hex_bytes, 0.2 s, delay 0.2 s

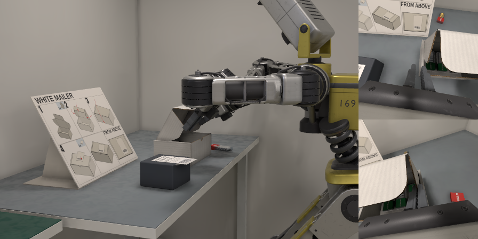R 86 254 1791, -76 56 33, 40 1 91, 2. L 30 241 1578, -59 76 27, 48 6 87, 14. Base. Camera 1143, 0 14 99, 100 1 0

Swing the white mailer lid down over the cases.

800800800800800800FFF9947DE6E36C2704933DFC800800800
